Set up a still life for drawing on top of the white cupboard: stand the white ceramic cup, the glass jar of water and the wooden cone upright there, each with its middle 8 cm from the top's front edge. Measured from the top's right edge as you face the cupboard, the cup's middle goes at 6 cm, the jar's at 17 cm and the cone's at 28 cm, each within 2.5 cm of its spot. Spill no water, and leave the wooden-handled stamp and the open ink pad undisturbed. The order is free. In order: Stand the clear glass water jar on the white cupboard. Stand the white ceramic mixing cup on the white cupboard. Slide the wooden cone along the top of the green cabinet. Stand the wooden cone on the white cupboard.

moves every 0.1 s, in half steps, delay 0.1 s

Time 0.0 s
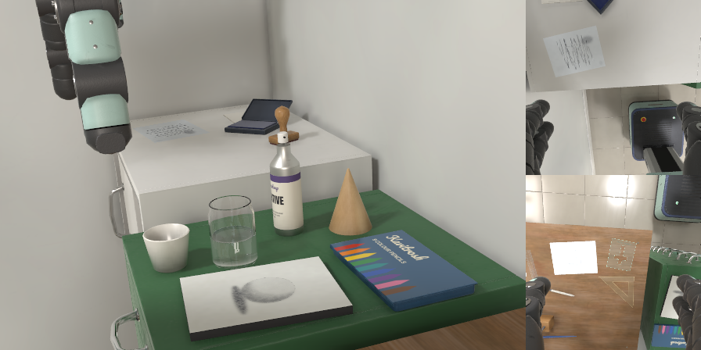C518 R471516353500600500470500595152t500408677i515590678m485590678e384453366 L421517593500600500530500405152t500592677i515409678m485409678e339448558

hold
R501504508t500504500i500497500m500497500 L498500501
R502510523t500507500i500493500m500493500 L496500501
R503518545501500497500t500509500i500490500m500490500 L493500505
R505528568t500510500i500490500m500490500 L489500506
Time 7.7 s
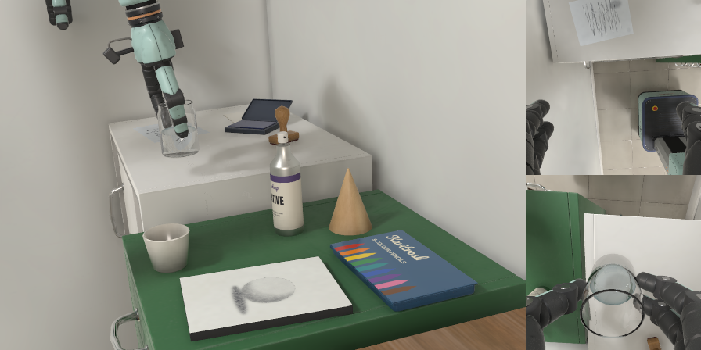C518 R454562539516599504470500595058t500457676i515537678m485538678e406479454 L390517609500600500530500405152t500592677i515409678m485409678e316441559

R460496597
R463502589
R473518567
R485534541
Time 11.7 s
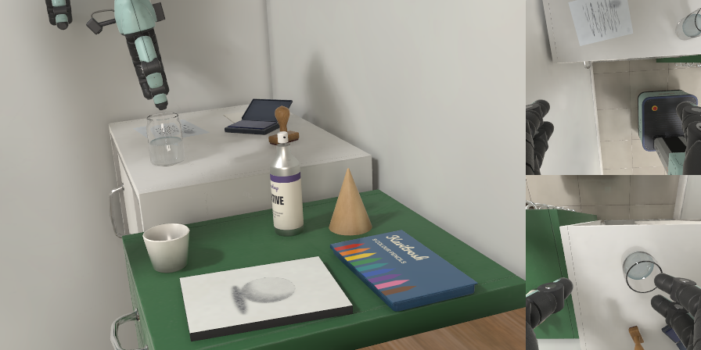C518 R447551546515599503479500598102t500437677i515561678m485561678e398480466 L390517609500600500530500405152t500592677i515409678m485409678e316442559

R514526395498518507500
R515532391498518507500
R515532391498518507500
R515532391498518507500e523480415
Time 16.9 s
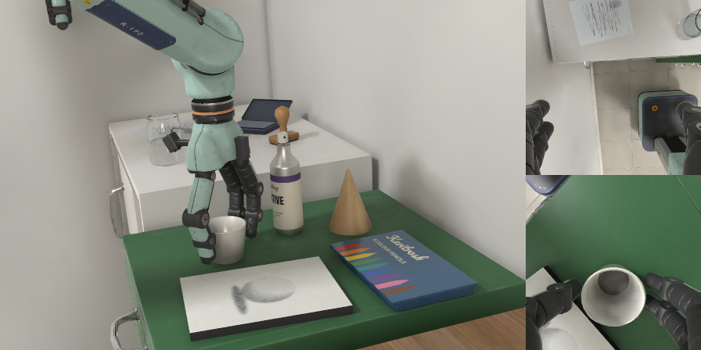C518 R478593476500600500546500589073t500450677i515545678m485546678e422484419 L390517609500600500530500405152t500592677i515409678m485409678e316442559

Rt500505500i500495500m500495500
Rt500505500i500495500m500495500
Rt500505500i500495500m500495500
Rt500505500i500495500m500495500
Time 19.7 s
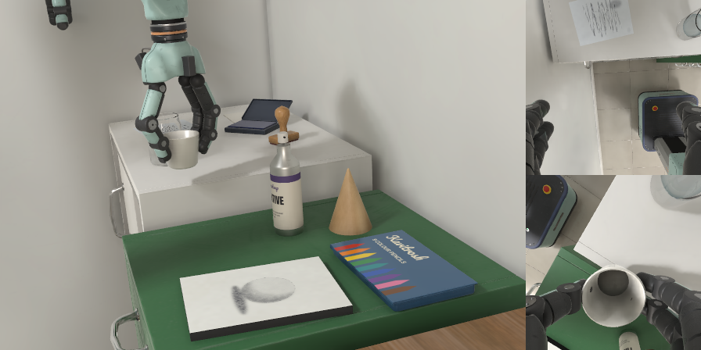C518 R458569524500600500569500572050t500462676i515535678m485533678e410481450 L390517609500600500530500405152t500592677i515409678m485409678e316441559

R476522564500510500500e487538553
R485532537
R494530513502502499500
R500518500
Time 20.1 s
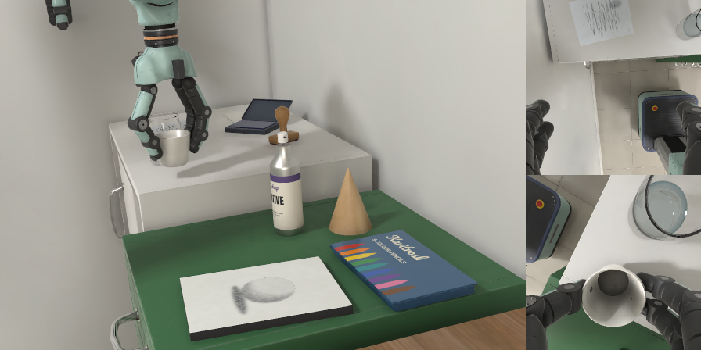C518 R453573536500600500573501568050t500462676i515535678m485533678e407488461 L389517609500600500530500405152t500592677i515409678m485409678e316442559

hold
hold
hold
R502506499
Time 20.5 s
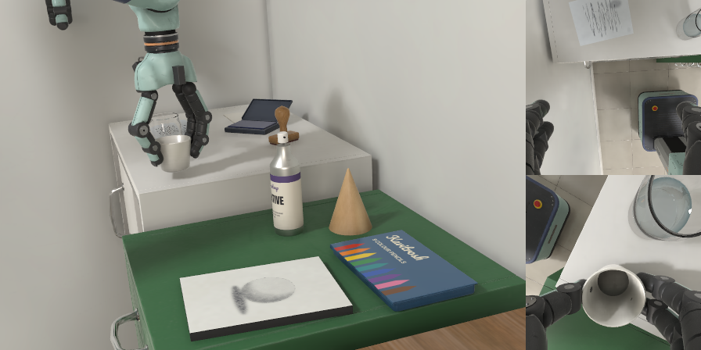C518 R453575536500600500573500568050t500462676i515535678m485533678e407489461 L390517609500600500530500405152t500592677i515409678m485409678e316442559

R502516499
R502520499
R502516499
R502508499
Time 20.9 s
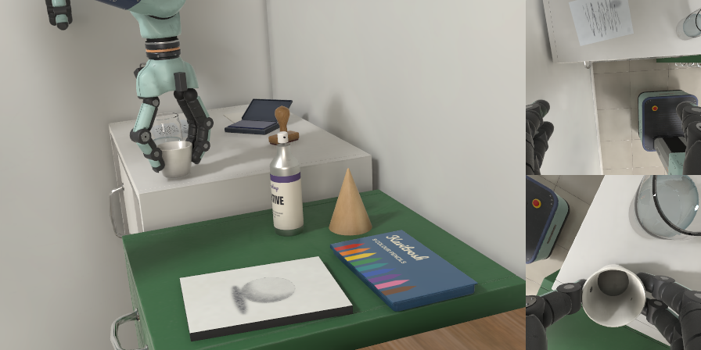C518 R454578535500600500573500568050t500462676i515535678m485533678e408490461 L390517609500600500530500405152t500592677i515409678m485409678e316442559

hold
hold
Rt500513497i500490498m500491498
R500500500t500501500i500499500m500499500
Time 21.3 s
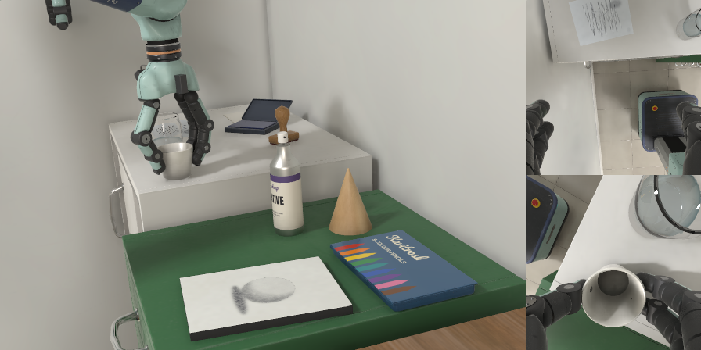C518 R454579535500600500573500568050t500462676i515535678m485533678e408490461 L389517609500600500530500405152t500592677i515409678m485409678e316442559

Rt500499500i500501500m500501500
R500498500
Rt500500499i500501500m500501500
R500496500i500501500m500501500
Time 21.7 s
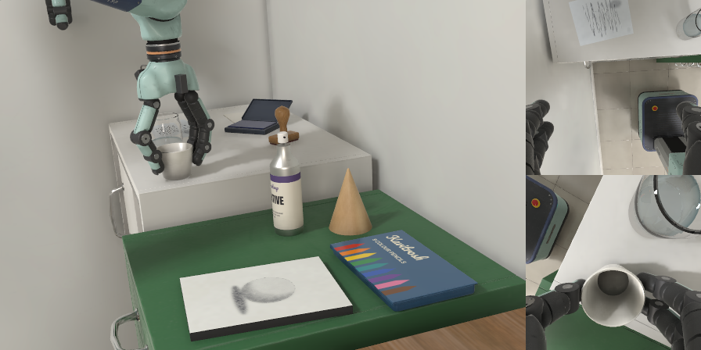C518 R454578535500600500573500568054t500459676i515537678m485534678e408490461 L390517609500600500530500405152t500592677i515409678m485409678e316442559

Rt500496500i500505500m500505500
Rt500491501i500509500m500513500
Rt500487501i500512500m500514500
Rt500488500i500511500m500513500
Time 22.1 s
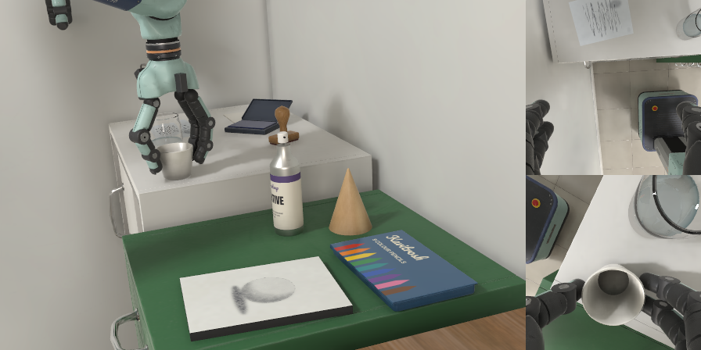C518 R454578535500600500573500568068t500453677i515543678m485543678e408490461 L389517609500600500530500405152t500592677i515409678m485409678e316442559

Rt500493500i500508500m500508500
Rt500498500
R500498500
R500484500t500499500i500503500m500503500
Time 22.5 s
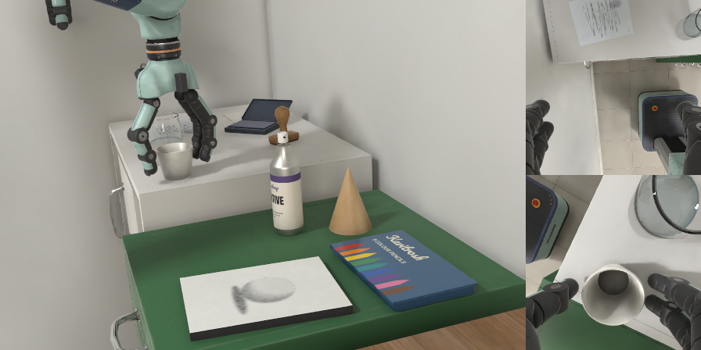C518 R454578535500600500573500568086t500444677i515553678m485553678e408490461 L390517609500600500530500405152t500592677i515409678m485409678e316442559

R502466499i500502500
R507438495502502499500
R516422486504504501500
R539422467513506500500
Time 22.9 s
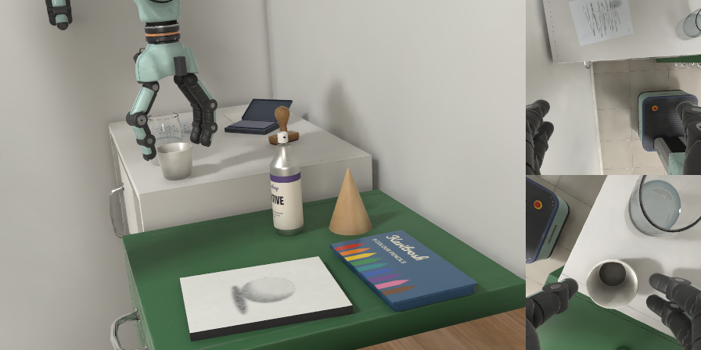C518 R455569535500600501574499567089t500444677i515554678m485555678e407487461 L390517609500600500530500405152t500592677i515409678m485409678e316442559

R565438450519508500500
R582456437525510500500
R588470435528510501500
R589476433529510498500
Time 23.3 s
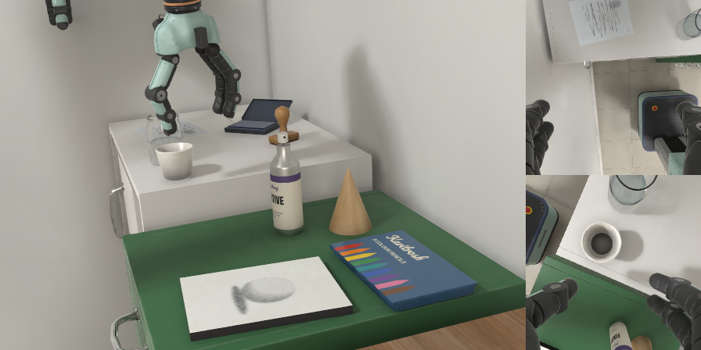C518 R469556525501599516578489562089t500444677i515555678m485555678e411480448 L390517609500600500530500405152t500592677i515409678m485409678e316442559

R589478433529510498500e537504406
R587476433528508496500e535512412
R589476433528508496500
R589478433528508494500
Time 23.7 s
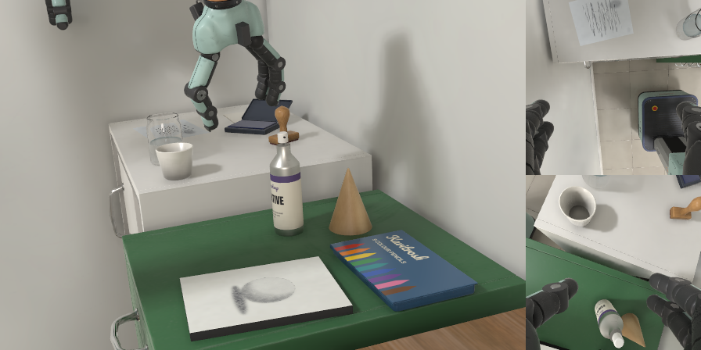C518 R488551511504593536581476553089t500444677i515555678m485555678e418481429 L390517609500600500530500405152t500592677i515409678m485409678e316442559

R589478433528506494500
R589480433527506493500
R589490435527506493500
R584512437527504493500
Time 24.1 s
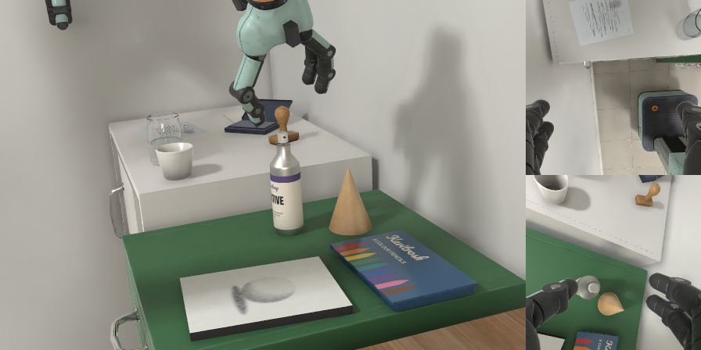C518 R507547497510584553582463543089t500444677i515555678m485555678e423487415 L390517609500600500530500405152t500592677i515409678m485409678e316442559

R577538441525502491500
R557566457517502494500
R536580475511502496500
R516570490
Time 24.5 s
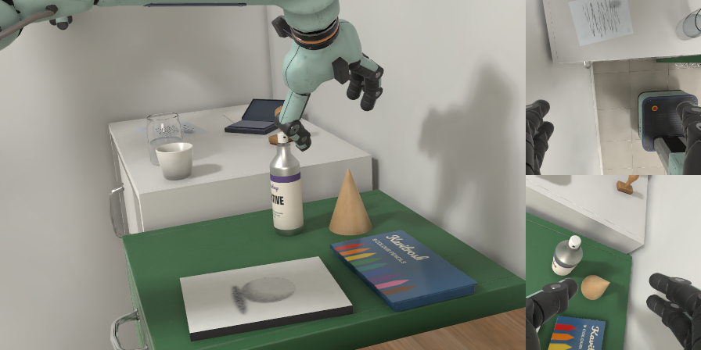C518 R521556487514575565581454536089t500444677i515555678m485555678e429500407 L390517609500600500530500405152t500592677i515409678m485409678e316442559

R505548496
R500522500
hold
hold
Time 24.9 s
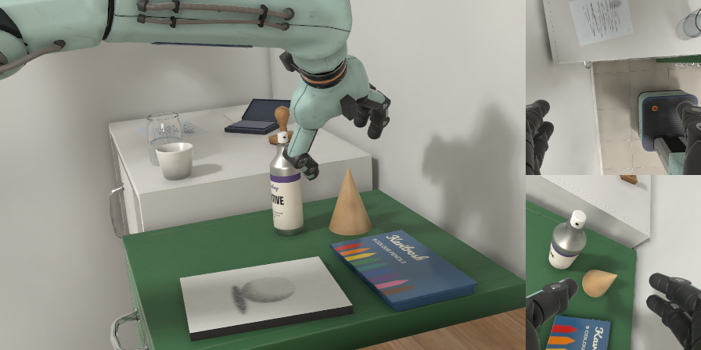C518 R523565486515574566581452535089t500444677i515555678m485555678e431506405 L390517609500600500530500405152t500592677i515409678m485409678e316442559

hold
R502518506t500504500i500496500m500497500
R505540513t500507500i500493500m500493500
R507568525t500510500i500490500m500490500
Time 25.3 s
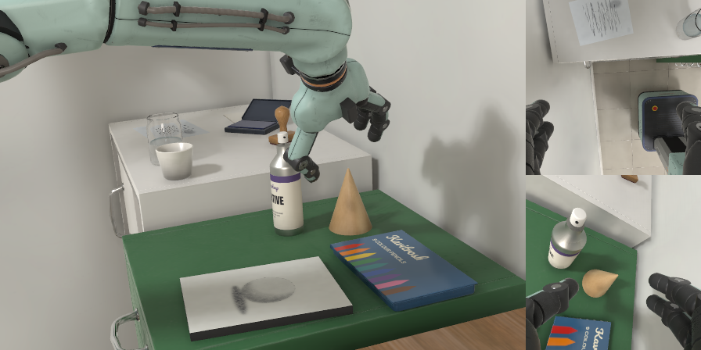C518 R523567487515574566581453535085t500446677i515553678m485554678e431507405 L389517609500600500530500405152t500592677i515409678m485409678e316442559

R509584531t500511500i500489500m500489500
R507592533t500511500i500489500m500489500
R508586529t500502500i500498500m500498500
R506564523t500510498i500492499m500492499
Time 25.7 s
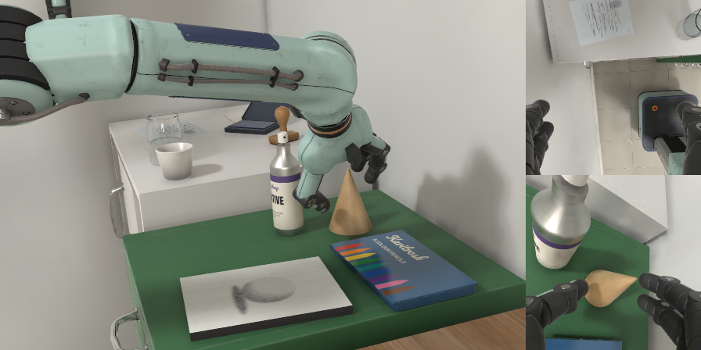C518 R524585493515574566581453535060t500459677i515540678m485541678e433518412 L390517609500600500530500405152t500592677i515409678m485409678e316442559

R503542516t500502500i500498500m500497500
R503520508t500502500m500498500
Rt500509499i500492499m500493499
Rt500518495i500486497m500486497
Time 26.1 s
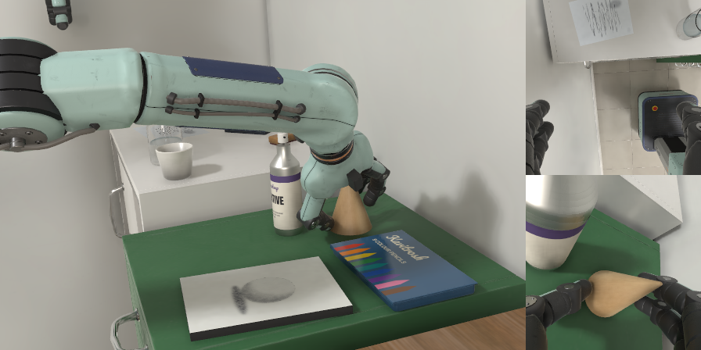C518 R525593496515574566581453535054t500462676i515538678m485538678e433526418 L390517609500600500530500405152t500592677i515409678m485409678e316442559

Rt500511497i500490498m500491498
Rt500507499i500492499m500494499
Rt500503501i500495500m500496500
Rt500501501i500496500m500498500
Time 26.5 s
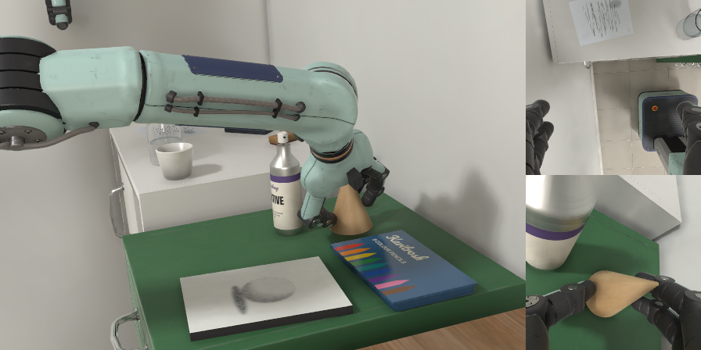C518 R525592496515574566581453535045t500467675i515535678m485534677e433526418 L389517609500600500530500405152t500592677i515409678m485409678e316442559

Rt500500501i500497500m500499500
R499504498t500499500i500498500
R497504491t500499500m500500499
R492504477500498500500t500499500i500498499m500499500
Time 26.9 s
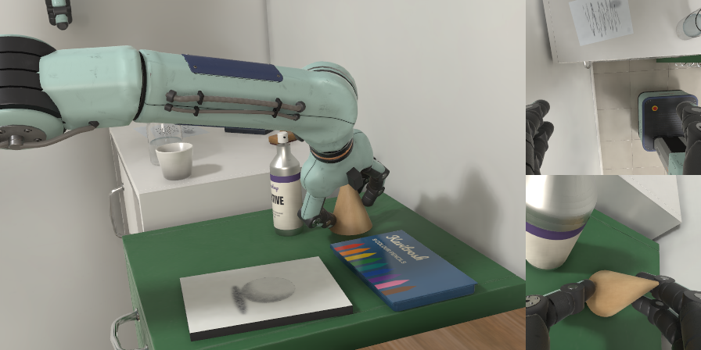C518 R525592496515574566581453535047t500466676i515536678m485535678e433526417 L389517609500600500530500405152t500592677i515409678m485409678e316442559

R479502463500496500500t500499500m500499500
R463502454500496500500m500500501e495462406
R449500450500496500500
R440500451502496499500i500497500
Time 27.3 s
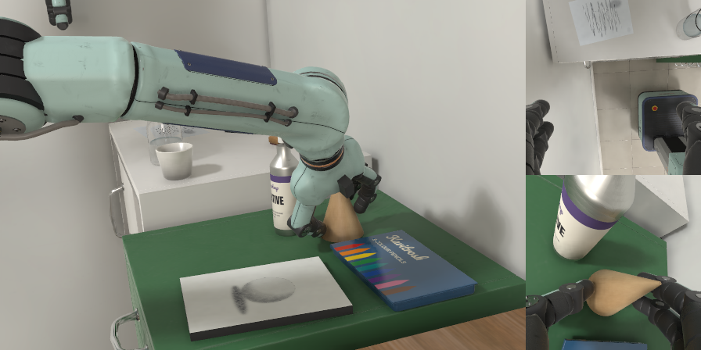C518 R519593488514574566580452536050t500465676i515537678m485536678e433520405 L389517609500600500530500405152t500592677i515409678m485409678e316442559

R434500456500496500500
R426500458
R421500462501496502500
R417500463
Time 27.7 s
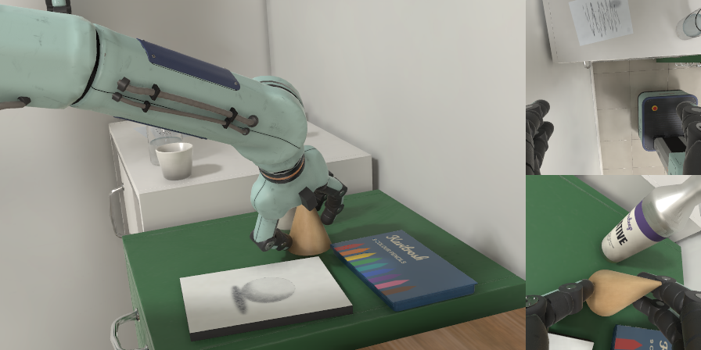C518 R505593479514574566579452538050t500464676i515537678m485536679e429510386 L390517609500600500530500405152t500592677i515409678m485409678e316442559

R419500467
R418500472i500498499
R415500477501496502500
R414500479
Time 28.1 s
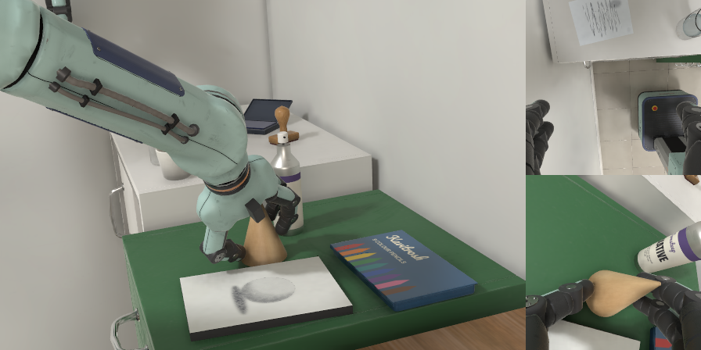C518 R487593472513574566579452538050t500464676i515537678m485536679e423500373 L389517609500600500530500405152t500592677i515409678m485409678e316442559

R415500481i500498500m500499499
R414500484
R415500487
R414500490
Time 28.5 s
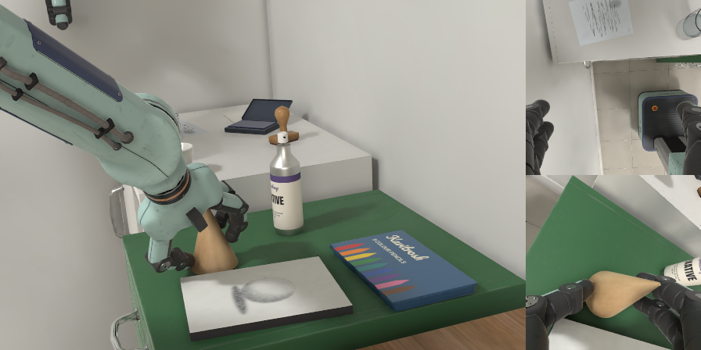C518 R469593468512574567578452539050t500464676i515537678m485536678e416492364 L390517609500600500530500405152t500592677i515409678m485409678e316442559

R423502491
R435500495
R448500497
R457502498
